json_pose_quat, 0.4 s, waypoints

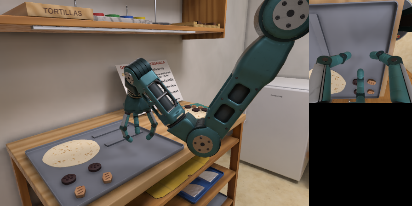R 463 65 74, 0 -1 -100, -76 65 -1, 54, tips 0 -35 152, 31 18 152, -31 18 152. Base. Camera 13 546 384, 59 -76 -28, -79 -61 -3
{"arm": {"position": [0.463, 0.065, 0.074], "rotation": [0.000, 0.420, -0.908, 0.004], "gripper": 0.054, "thumb": [0.000, -0.035, 0.152], "index": [0.031, 0.018, 0.152], "middle": [-0.031, 0.018, 0.152]}, "base": [0.000, 0.000, 0.000]}

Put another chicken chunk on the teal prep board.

{"arm": {"position": [0.440, 0.221, 0.063], "rotation": [0.002, 0.507, -0.862, 0.001], "middle": [-0.030, 0.017, 0.152]}}
